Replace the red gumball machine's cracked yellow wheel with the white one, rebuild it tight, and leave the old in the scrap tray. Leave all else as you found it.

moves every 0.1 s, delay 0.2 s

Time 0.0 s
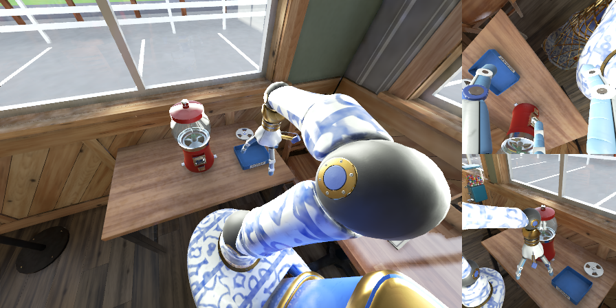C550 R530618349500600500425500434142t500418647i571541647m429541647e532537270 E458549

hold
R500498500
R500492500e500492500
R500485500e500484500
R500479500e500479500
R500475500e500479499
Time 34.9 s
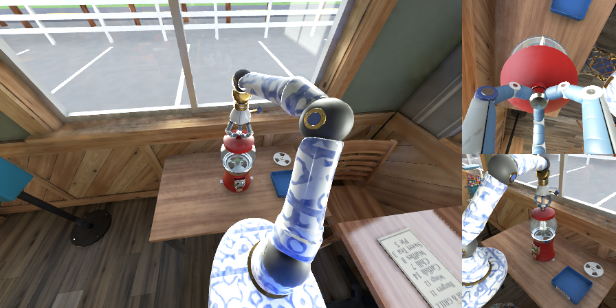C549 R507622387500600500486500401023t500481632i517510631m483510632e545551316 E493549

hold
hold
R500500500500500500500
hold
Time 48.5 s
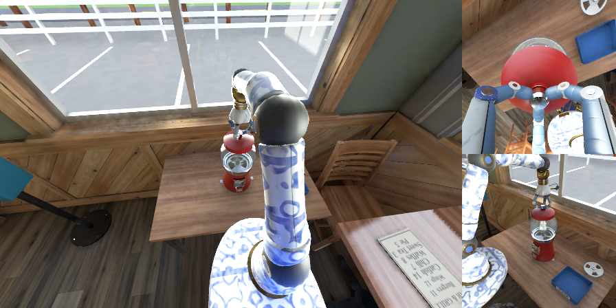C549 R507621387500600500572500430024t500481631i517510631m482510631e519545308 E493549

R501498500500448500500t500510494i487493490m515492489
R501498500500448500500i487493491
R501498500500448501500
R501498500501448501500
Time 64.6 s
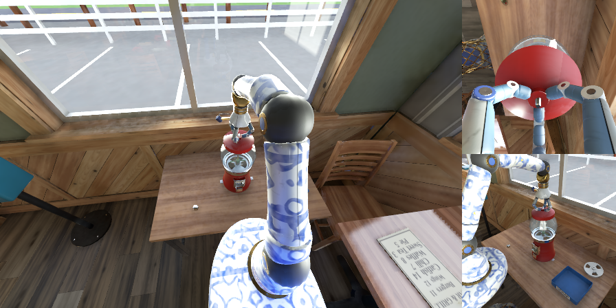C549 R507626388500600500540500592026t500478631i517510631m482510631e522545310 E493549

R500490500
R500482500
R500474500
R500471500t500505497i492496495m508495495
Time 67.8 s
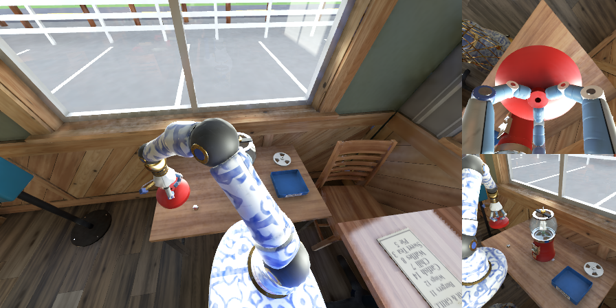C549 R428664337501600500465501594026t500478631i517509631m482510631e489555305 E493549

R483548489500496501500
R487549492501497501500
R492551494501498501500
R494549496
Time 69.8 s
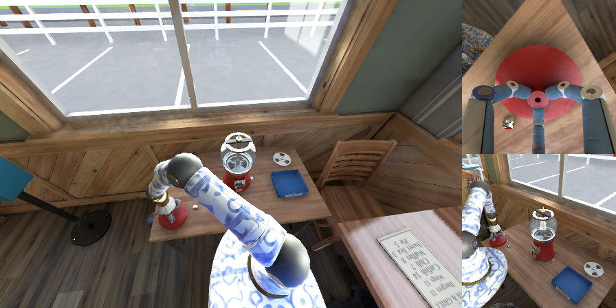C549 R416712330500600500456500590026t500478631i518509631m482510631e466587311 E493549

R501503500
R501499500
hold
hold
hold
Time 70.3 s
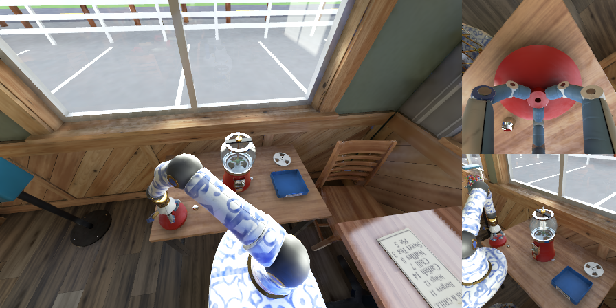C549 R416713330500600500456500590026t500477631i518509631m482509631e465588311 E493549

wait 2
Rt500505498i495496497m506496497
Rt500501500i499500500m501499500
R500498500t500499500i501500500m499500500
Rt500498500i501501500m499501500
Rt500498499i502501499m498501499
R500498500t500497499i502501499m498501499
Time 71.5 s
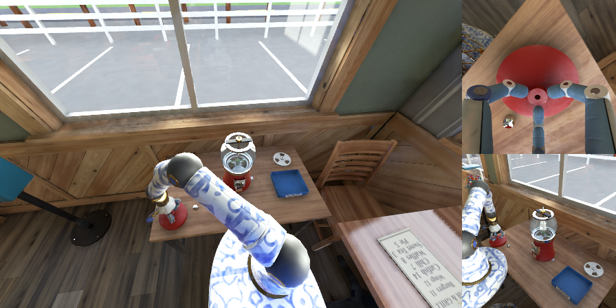C549 R416710330499600500456500590036t500472631i522512631m477512631e466587311 E493549

R510451507500513500500
R515451511499517500500
R519456513499518499500
R521461513500518499500
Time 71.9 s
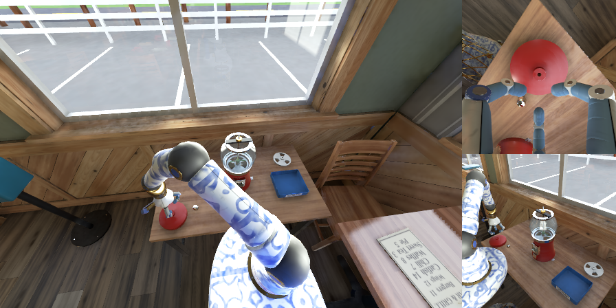C549 R420691332499600501471499596043t500470632i526515633m475514632e471574308 E493549

R522465514500519499500
R523470514499519499500
R522473515499519499500
R522474515500519499500
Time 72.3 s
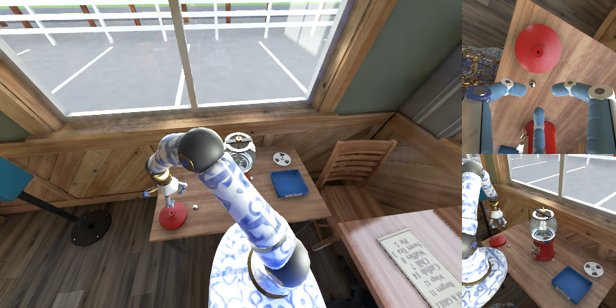C549 R428676337500600500495500600043t500470632i526515633m475514632e481561306 E493549

R522476514500519500500
R522478514500519500500
R521479515500519499500
R521479514500519499500
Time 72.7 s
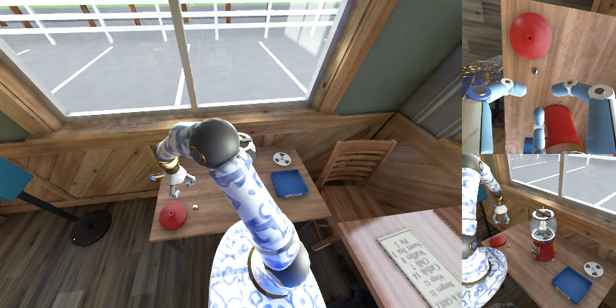C549 R439664344499600500528500596043t500470632i526515633m475514632e489553303 E493549

R521480513500518499500
R522480513500518499500
R521480514500519500500
R520480514500519500500
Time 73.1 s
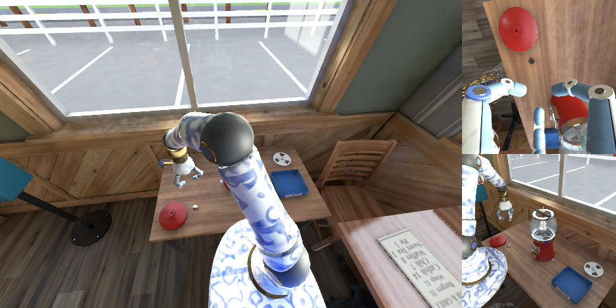C549 R447656349500600500551500586043t500470632i526515633m475514632e495549301 E493549

R520480513500519500500
R520480513500519499500
R521480513499519499500
R521480514500518500500
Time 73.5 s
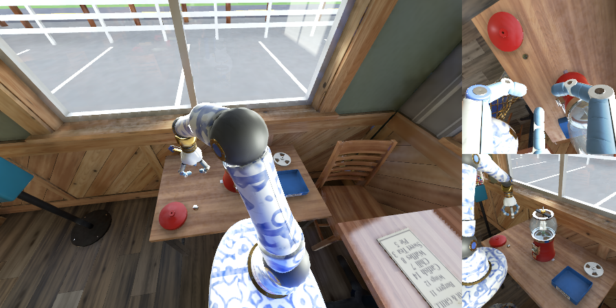C549 R457646356500600500576500565043t500470632i526515633m475514632e500545299 E493549

R520480514500518500500
R521480513500519499500
R521480513500519499500
R521480513500519500500
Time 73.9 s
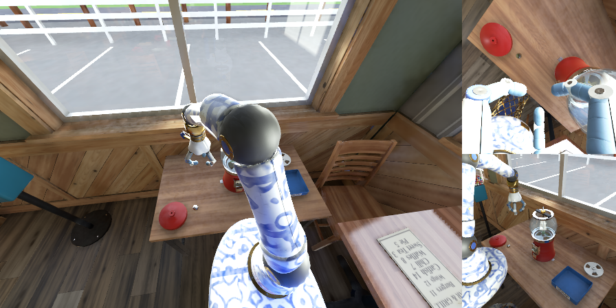C549 R466637362500600500591500541043t500470632i526515633m475514632e504543297 E493549

R521480514500519500500
R521479514500519500500
R522479514500519499500
R523479514499518499500
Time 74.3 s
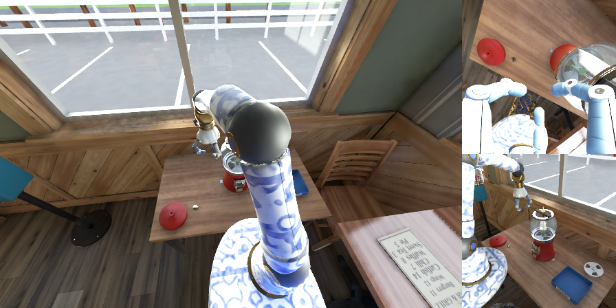C549 R476628367500600500599500512043t500470632i526515633m475514632e507541296 E493549

R523479515499518500500
R523478516500519500500
R524479516500519499500
R526480516500519499500
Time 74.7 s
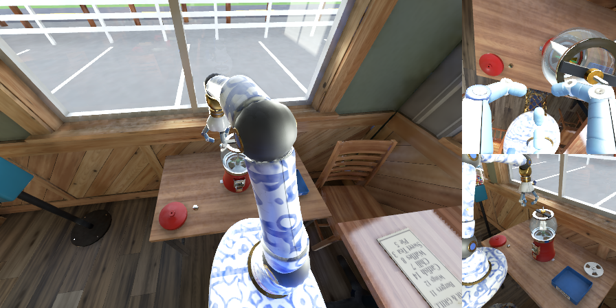C549 R486619374499600499599500484043t500470632i526515633m475514632e510541297 E493549

R528483518500518500500
R529487518500518500500
R526496517500516500500
R523505515500514499500
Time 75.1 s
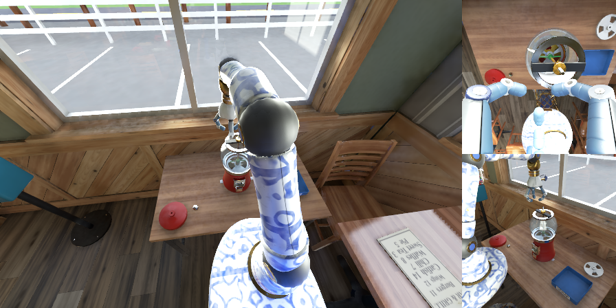C549 R498610381500600500590500456043t500470632i526515633m475514632e511542301 E493549

R517519510500511499500
R511529507500509500500
R506533503501506500500
R502532501501503500500
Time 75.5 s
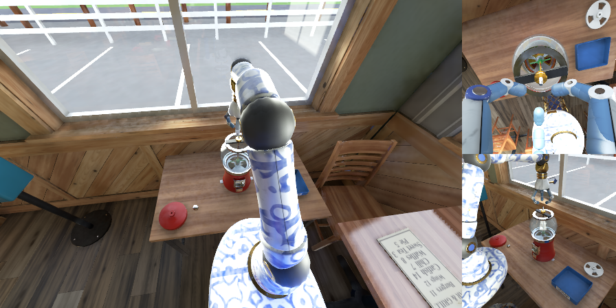C549 R506615387500600499580500439043t500470632i526515633m475514632e512545306 E493549

R500525499
R500517500
R500509500
hold
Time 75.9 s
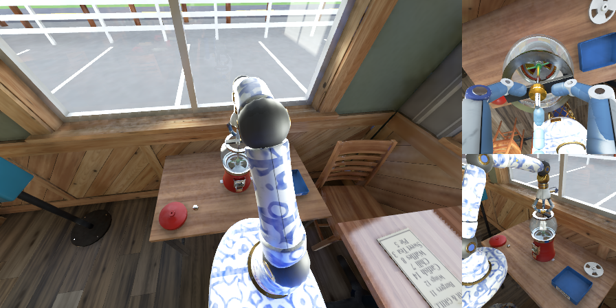C549 R508628387500600500577500436043t500470632i526515633m475514632e511546308 E493549

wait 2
R500500500
R500501500
R500503500
R500503500
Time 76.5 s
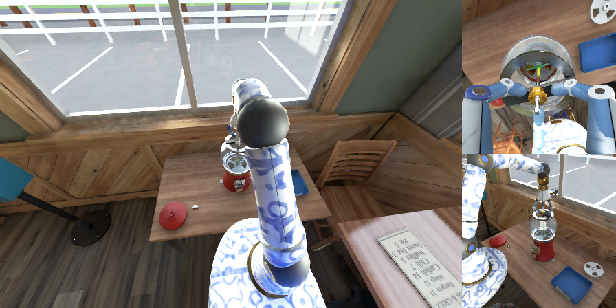C549 R507629387500600500577500436043t500470632i526515633m475514632e511547309 E493549

R500503500
R500503500
R500500500
hold
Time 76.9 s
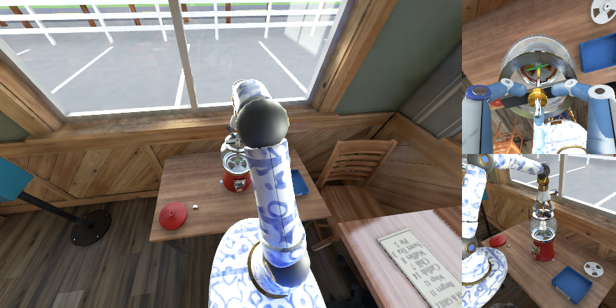C549 R507630387500600500577500436043t500470632i526515632m475514632e511547309 E493549

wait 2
Ri501501501
hold
Ri499499501m501499500
Rt500505501i494496501m506497501
Rt500511500i490494500m510494500
R500500500t500512500i490494500m510494500
Rt500510500i494497500m505497500
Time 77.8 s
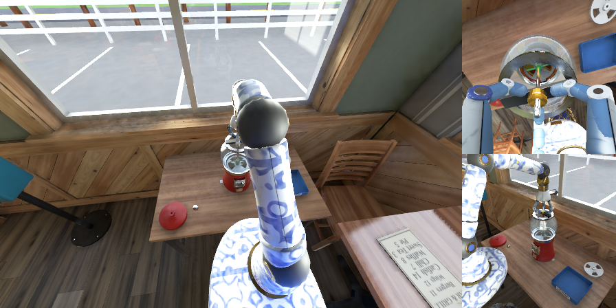C549 R508630387500600500577500436037t500473633i523513633m477513633e511547309 E493549

Rt500496500i496498500m499500500
Rt500502496i493496495m508495494
Rt500509492i485491488m517490487
Rt500514490i482490485m521488484
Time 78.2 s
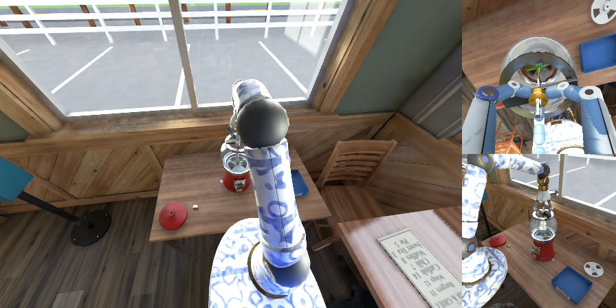C549 R507630387500600500577500436025t500479634i517510633m482511634e511547309 E493549

Rt500510494i486493490m516491489
Rt500511494i485492489m517490488
Rt500512493i484492488m518490487
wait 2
R500499500500495500500
R500499500500489500500
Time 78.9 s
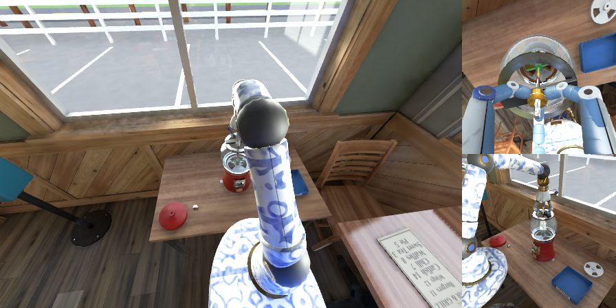C549 R508630387500600500577500436023t500478632i516508632m483510632e511547309 E493549

R500499500500482500500
R500498500500476500500
R500498499500469500500
R500498499501463500500
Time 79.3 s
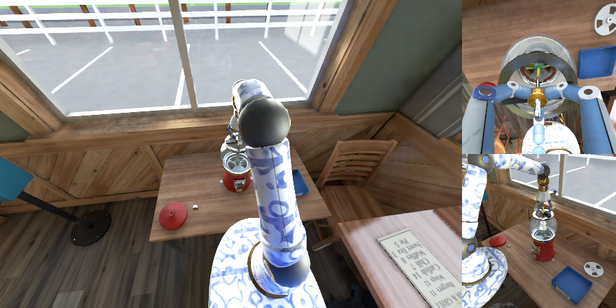C549 R508630387500600500588500453023t500478632i516508632m483510632e511547309 E493549

R500498499501457500500i483491487m519489486
R500498499500451500500t500514491i481490484m520487483
R500498499500449500500t500515491i479489483m521487483
R500498498500448500500
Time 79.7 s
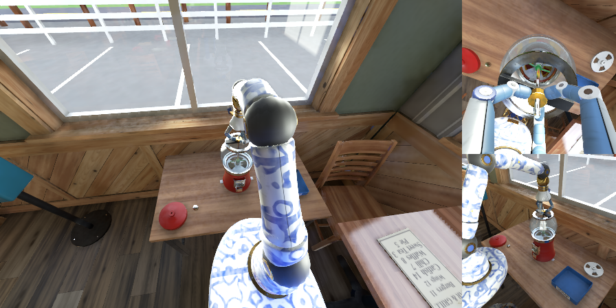C549 R508630387500600501599500511023t500478632i516508632m483510632e514546309 E493549

R500498498500448500500
R500499498500449500500
R501499498500448500500
R501498498500448500500i479490482m520486482
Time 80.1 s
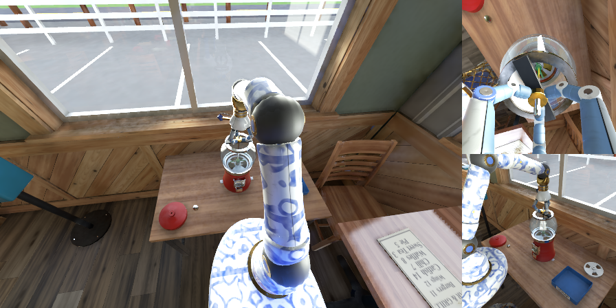C549 R507630388500600500563500578023t500478632i516508632m484510632e518546310 E493549

R501498498500448500500
R501498498500449500500
R502498498500449500500
R502498499500448500500
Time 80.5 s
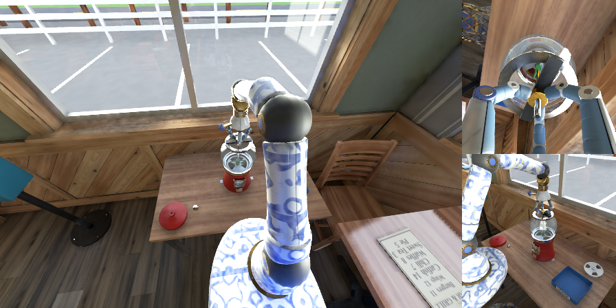C549 R507630387500600500499500600023t500479632i516508632m484510632e521546310 E493549

R502498499500448500500
R502498499500449500500
R502498499500448500500
R502498500501448500500m520485482
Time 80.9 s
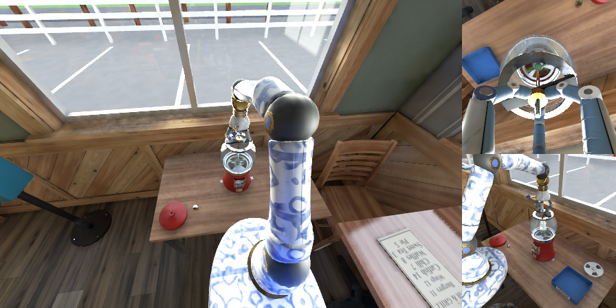C549 R507630387500600500423500563023t500479632i516508632m484510632e525546311 E493549

R502498500501448500500
R502498500500448500500
R502498501500448500500
R501498501500449501500
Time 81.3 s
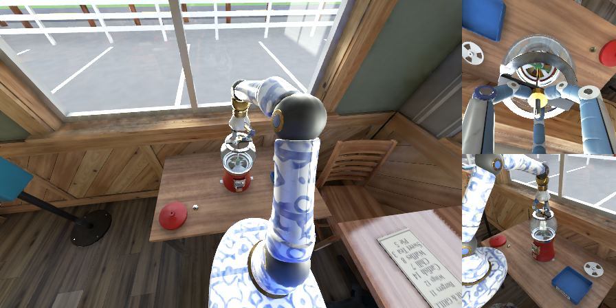C549 R507630387501600500401501489023t500479632i516508632m483510633e529546312 E493549

R501498501500449500500
R501498501501449500500
R500498501501449501500
R500498502500450501500
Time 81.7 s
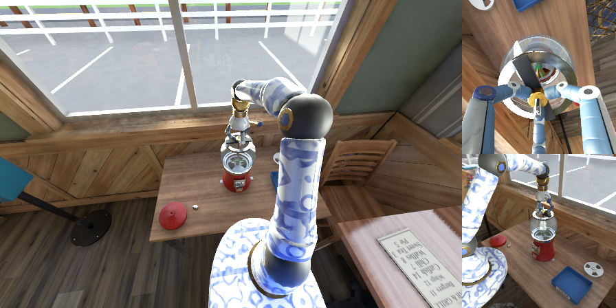C549 R507630387501600500436500423023t500479632i516508632m483510633e532547313 E493549

R500498502500468500500t500514491i479490481m519484481
R499498501501488500500
hold
hold
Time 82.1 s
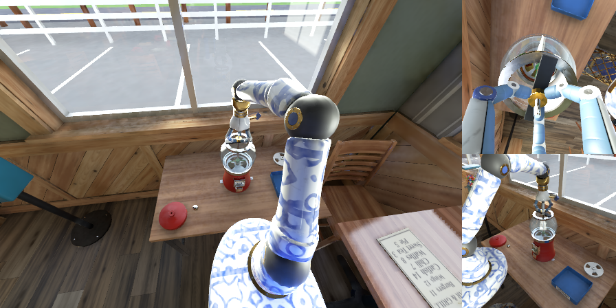C549 R507630387500600500488500401023t500479632i516508632m483510633e536548314 E493549

R500500500500500500500
hold
hold
hold
R500500500
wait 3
R499499501500501500500t500511494i483492487m516488487
R499498502500503500500t500504498i494497496m506495496
R499498502500507500500t500499500i500501500m500500501
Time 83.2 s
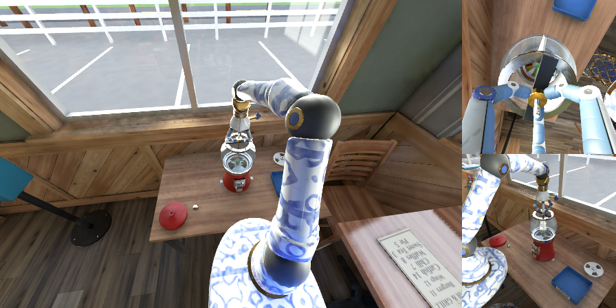C549 R507630387500600501490501401023t500478632i516508632m483510632e536547314 E493549

R499498502500512500500t500498500i501501500m499500500
R499498501499523500500t500497500i501501500m498500500
R500499501499535500500t500497500i501501499m498500499
R500500500500545500500t500495500i504504499m495502499
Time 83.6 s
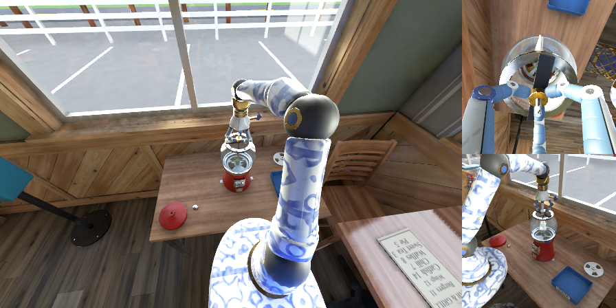C549 R507630387500600500475500403027t500477632i518509633m482511634e535547314 E493549

R500500500500550500500t500498500i504505499m494503499
R500500500500553500500
R500500500499553500500i502501500m498501500
R500499500499553500500
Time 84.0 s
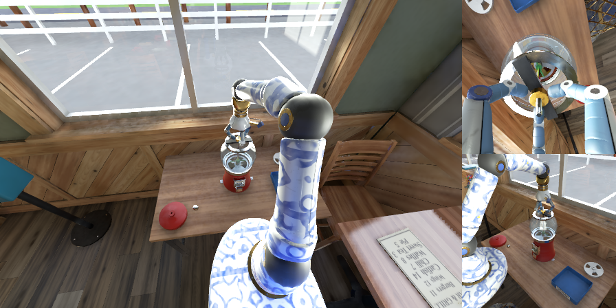C549 R507630388500600500419500441036t500473632i522513632m477513632e532547313 E493549

R500500500500553500500m501500500
R500500500500554500500
R500499500499553500500m501500500
R500499500499554500500
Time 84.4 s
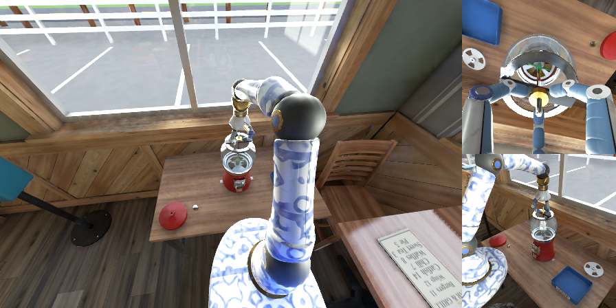C549 R507630387500600500402500518038t500473632i524513632m476514632e528546312 E493549

R500500500500554500500
R500500500500554500500
R500500500500554500500
R500500500500554500500
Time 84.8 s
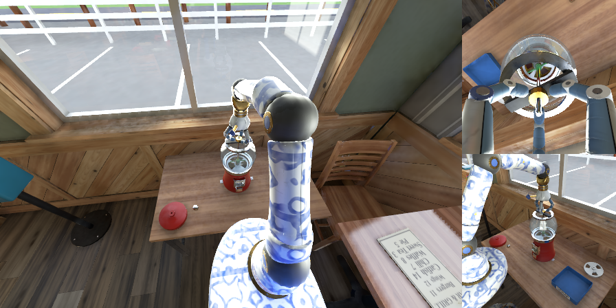C549 R507630388500600500438500578037t500473632i524513632m477514632e524546311 E493549

R500500500499553500500
R500500500499554500500
R500500500500554500500
R500500500500553500500
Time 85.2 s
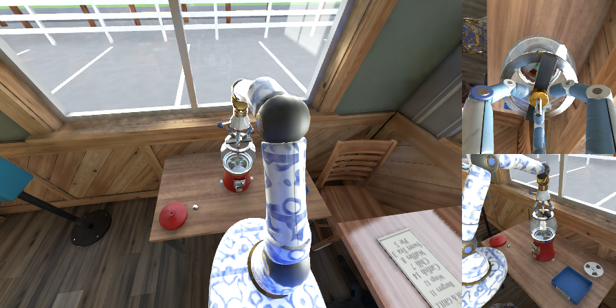C549 R507630388500600500525500597037t500473632i524513632m477514632e520546310 E493549

R500499500500553500500
R500500500500553500500
R500500500500554500500
R501500500500553500500
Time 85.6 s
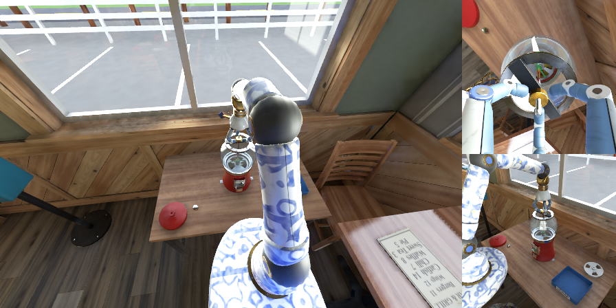C549 R507630388500600500588500548037t500473632i524513632m477514632e517546310 E493549

R501500500500554500500
R500500500499554500500
R500500500499553500500
R500500500500553499500
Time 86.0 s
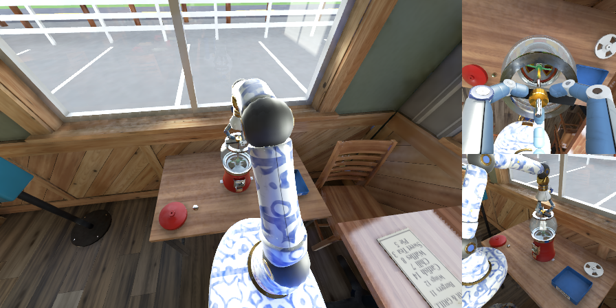C549 R507630388500600500595500469037t500473632i524513632m477514632e513546309 E493549

R500500500500549500500
R500500500500532500500
hold
hold
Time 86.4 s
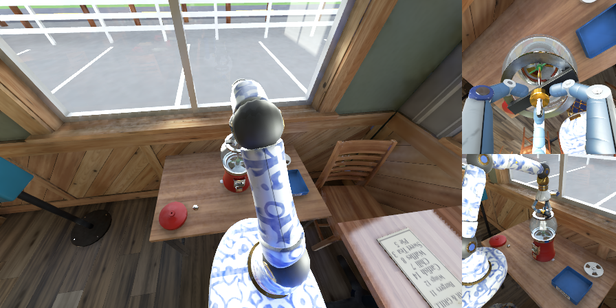C549 R507630388500600500549500413037t500473632i524513632m477514632e509547309 E493549

hold
Rt500505500i495498500m504497500
R500499500500499500500t500511500i491495500m509494500
R500499500500497500500t500511500i490495500m510494500
R500500500500495500500t500501499i497498498m504498498
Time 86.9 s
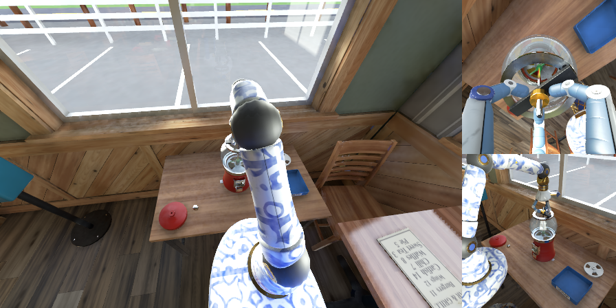C549 R507630388500600500546500411033t500476632i522512632m479512632e508547309 E493549

R500500500500490500500t500502496i492496493m509495493
R500501500500481500500t500508493i486492488m515492487
R500500500500467500500t500510493i485491488m516492487
R500499500500455500500t500509495i486492490m515493489
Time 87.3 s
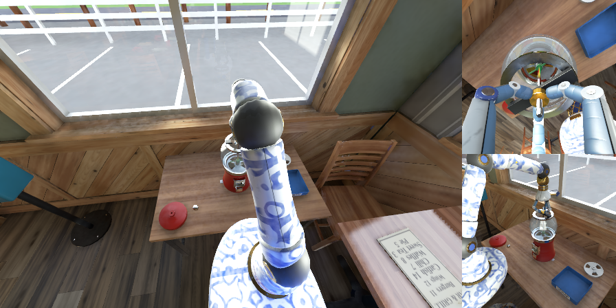C549 R507630388500600500557500418024t500480631i518510631m482509632e509547309 E493549

R500499500500449500500
R500499500500448501500
R500499500500448501500i487491490
R500499500500448500500
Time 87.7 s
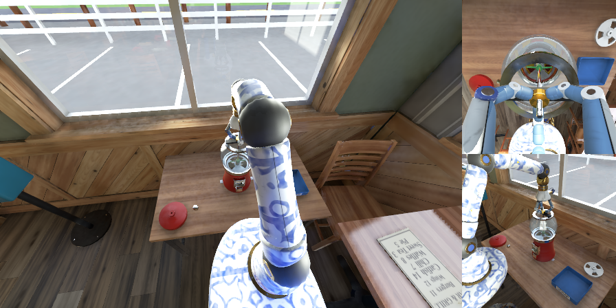C549 R507630388500600500596500471023t500481631i517510631m482509632e512547309 E493549

R500499501501449500500
R500498501500448500500
R500498501500447500500
R500499501500448500500
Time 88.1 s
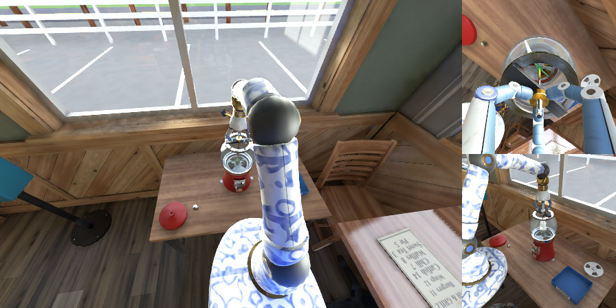C549 R507630388500600500588500548023t500481631i517510631m482509632e516546310 E493549

R500498501501448500500
R500498501501448500500
R500498501500448500500
R500498502500448500500
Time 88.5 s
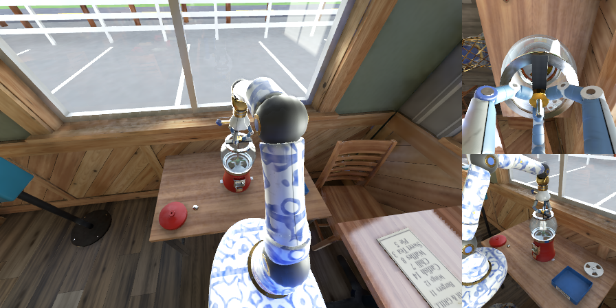C549 R507630387500600500537500593023t500481631i517510631m482509632e519546310 E493549

R500498502501449501500
R500498501501448501500
R499498501501448500500
R499498501501448500500
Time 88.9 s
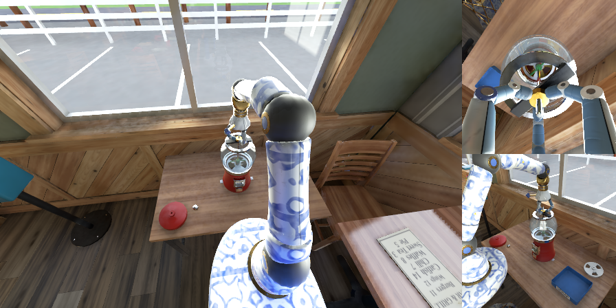C549 R507630387500600500452500588023t500480631i518509631m482509631e523546311 E493549

R499498501500448500500
R499498501500448500500
R499498501501447501500
R499498501501449501500
